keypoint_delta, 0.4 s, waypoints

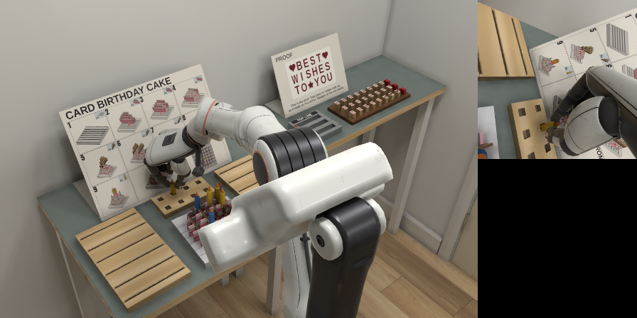R -176 915 1048, 5 97 25, -98 0 20, 0, tips 21 51 176, 23 81 178, 9 62 100, -14 57 89, -30 56 80. Base. Camera 973, 0 62 78, 100 0 0

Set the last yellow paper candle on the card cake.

R509454488502499500502499501t501507498i501493498m500500493r500501493l500502494 B500500500
